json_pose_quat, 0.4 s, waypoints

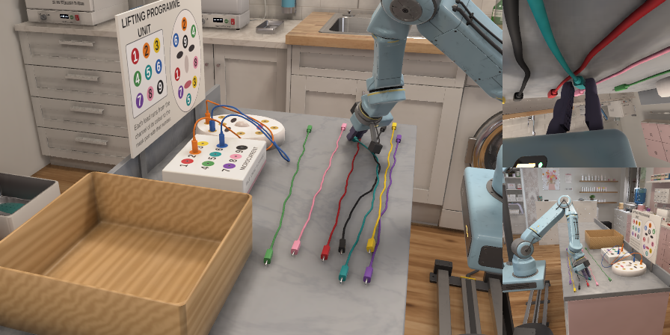R 463 -163 18, 39 -43 -82, 74 67 0, 17. Base. Camera 342 1142 554, 26 -86 -44, -96 -29 0
{"arm": {"position": [0.463, -0.163, 0.018], "rotation": [0.277, 0.388, 0.871, -0.121], "gripper": 0.017}, "base": [0.000, 0.000, 0.000]}

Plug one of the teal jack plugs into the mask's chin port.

{"arm": {"position": [0.462, -0.164, 0.017], "gripper": 0.000}}
